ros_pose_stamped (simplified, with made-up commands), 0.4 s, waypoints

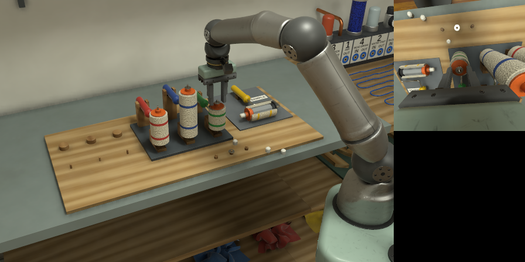R 523 -178 158, -1 0 -100, 71 70 -1, 34. Base. Camera 144 995 825, 30 -79 -54, -94 -35 -1
pose: {position: {x: 0.5231, y: -0.1785, z: 0.1576}, orientation: {x: -0.387, y: -0.922, z: 0.004, w: 0.003}}
gripper: {position: 0.0339}
base: {forward: 0.0000, left: 0.0000, turn_left: 0.000}

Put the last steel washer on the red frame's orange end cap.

pose: {position: {x: 0.5118, y: -0.1668, z: 0.1794}, orientation: {x: -0.386, y: -0.922, z: 0.004, w: 0.004}}
